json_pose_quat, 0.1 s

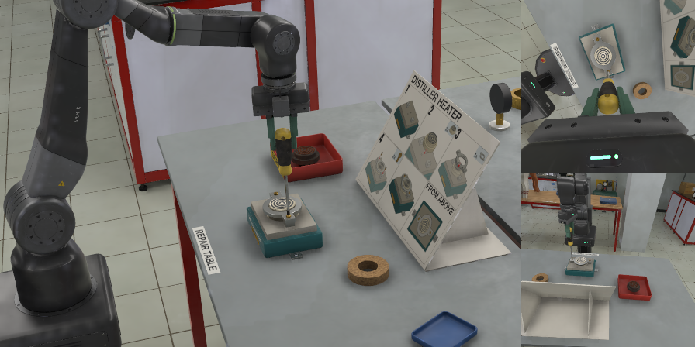R 562 25 249, 0 0 -100, 97 -24 0, 31. Base. Camera 162 -1527 1007, 19 87 -46, 96 -25 -7
{"arm": {"position": [0.562, 0.025, 0.249], "rotation": [0.000, 0.788, 0.616, 0.003], "gripper": 0.031}, "base": [0.000, 0.000, 0.000]}

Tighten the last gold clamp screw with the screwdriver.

{"arm": {"position": [0.561, 0.024, 0.245], "rotation": [0.001, 0.917, 0.399, 0.002], "gripper": 0.000}}
